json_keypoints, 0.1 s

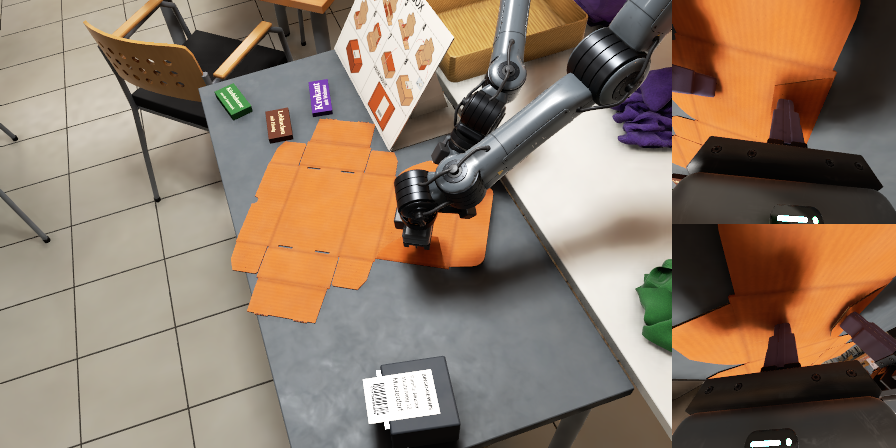R 431 102 20, 53 12 -84, 22 94 27, 0. L 497 202 23, -13 -20 -97, 51 83 -24, 0. Base. Camera 768 896 1052, -9 -61 -79, -95 29 -11
{"right": {"points": [367.3, 87.8, 120.4, 429.3, 93.0, 17.3, 433.6, 111.7, 22.7]}, "left": {"points": [512.7, 226.6, 139.8, 502.0, 210.4, 21.0, 491.9, 193.9, 25.8]}, "base": [0.0, 0.0, 0.000]}

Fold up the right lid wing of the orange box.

{"right": {"points": [363.8, 87.9, 115.2, 424.6, 93.2, 11.4, 428.9, 111.9, 16.8]}, "left": {"points": [511.4, 227.0, 139.8, 500.8, 211.3, 20.9, 490.7, 194.8, 25.6]}}
